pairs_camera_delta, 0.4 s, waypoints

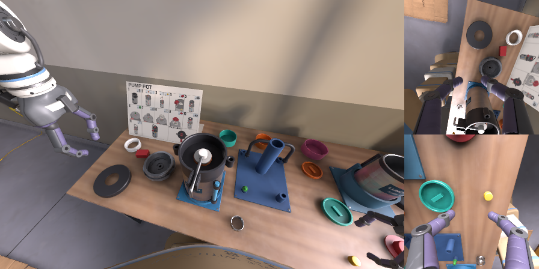R 487 310 399, -14 64 75, -31 69 -65, 63, tips 0 -40 146, 0 40 146. L -289 22 343, 0 69 73, 1 -73 69, 34, tips 0 26 146, 0 -25 147. Base. Camera 594, 0 -69 -73

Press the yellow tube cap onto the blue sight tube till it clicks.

R: position x=-2 y=+55 z=-14 rotation rx=-0.2 ry=-1.6 rz=-2.2 grip=+1 thumb thumb_x=+0 thumb_y=+0 thumb_z=+0 index index_x=+0 index_y=+0 index_z=+0 | L: position x=+0 y=+0 z=+0 rotation rx=+0.4 ry=+0.0 rz=+0.3 grip=-1 index index_x=+0 index_y=-1 index_z=+0 | base forward=+0 left=+0 turn_left=+0.0
